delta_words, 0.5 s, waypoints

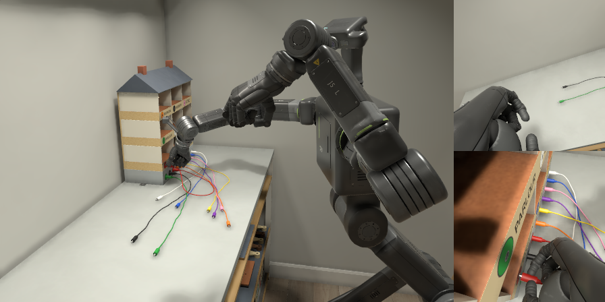R -244 535 1488, -56 82 -14, 27 34 90, 0, tips 14 37 105, 18 57 109, 6 46 62, -10 43 56, -22 42 51. L 45 200 805, 0 96 29, 100 0 -2, 10, tips 17 -29 106, 18 -65 108, 6 -43 74, -10 -40 66, -21 -39 59. Base. Camera 602, 0 30 95, 100 1 0

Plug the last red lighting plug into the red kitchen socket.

R left 8 up 4 tipleft 1 open 1t507524482i506475478m500500500r499500499l500500500 L left 1 down 1 tipaway 0 open 1t499500500i500500500m500500500r500500499l500500499
